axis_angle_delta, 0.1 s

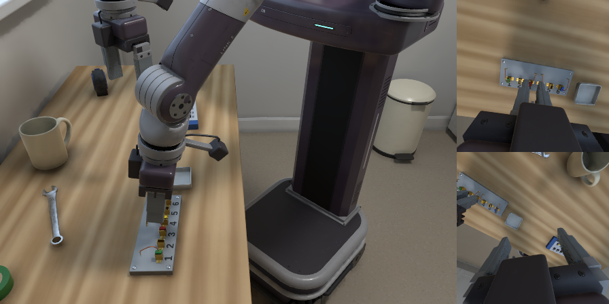R 513 -119 936, 0 0 -100, 0 -100 0, 94. L 612 66 790, 12 -12 -99, -71 -71 1, 17. Camera 852 468 1245, -58 -56 -59, -69 72 0

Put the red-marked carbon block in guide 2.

right position: 0.0 0.0 0.0
left position: 0.3 0.1 -0.8; rotation: -0.11 -0.98 0.16 0.1
